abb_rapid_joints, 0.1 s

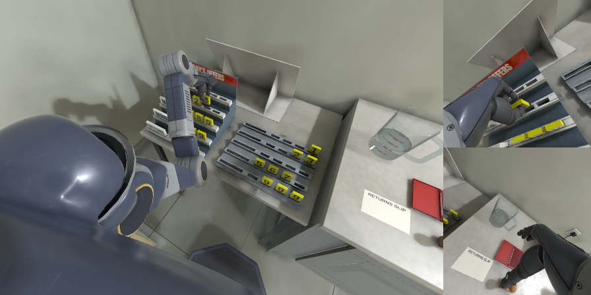R joints 60 69 -48 99 56 -97 17, 516 -338 1119, 0 0 -100, 100 0 0, 96, tips 15 -12 123, 21 106 124, 4 106 125, -13 107 122, -28 104 102. L joints 14 38 22 87 5 -89 -28, 554 401 967, 3 0 -100, -99 -10 -3, 0, tips 16 -35 124, 16 -55 125, 7 -45 63, -10 -43 56, -22 -42 51. Torso joints 620. Base. Head 32 56. Camera 94 38 1470, 48 30 -83, 53 -85 0
T_ROB_R: MoveAbsJ [59.6,69.1,-48.0,98.5,56.0,-97.1,16.9], vmax, fine, tool0;
T_ROB_R: g_MoveTo 96.0;
T_ROB_R: Set_thumb [14.9,-12.0,123.1];
T_ROB_R: Set_index [21.1,105.6,124.2];
T_ROB_R: Set_middle [3.9,106.3,125.3];
T_ROB_R: Set_ring [-12.5,106.7,121.6];
T_ROB_R: Set_little [-28.1,104.4,102.2];
T_ROB_L: MoveAbsJ [14.1,38.2,21.8,87.4,5.2,-88.9,-28.3], vmax, fine, tool0;
T_ROB_L: g_MoveTo 0.0;
T_ROB_L: Set_thumb [15.8,-35.4,123.6];
T_ROB_L: Set_index [16.2,-55.4,125.3];
T_ROB_L: Set_middle [6.7,-45.3,62.9];
T_ROB_L: Set_ring [-10.2,-42.8,56.1];
T_ROB_L: Set_little [-22.0,-41.9,50.6];
Set_torso [620.3];
Set_base [0.0,0.0,0.0];
Set_head [32.1,55.6];

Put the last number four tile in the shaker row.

T_ROB_L: MoveAbsJ [13.5,37.8,21.3,86.3,3.3,-87.4,-26.8], vmax, fine, tool0;
T_ROB_L: Set_thumb [17.0,-45.9,120.9];
T_ROB_L: Set_index [17.9,-45.0,121.3];
T_ROB_L: Set_middle [6.7,-44.9,63.2];
T_ROB_L: Set_ring [-10.6,-42.3,55.9];
T_ROB_L: Set_little [-21.4,-41.4,50.9];
Set_base [0.1,0.0,0.0];
Set_head [32.0,55.6];
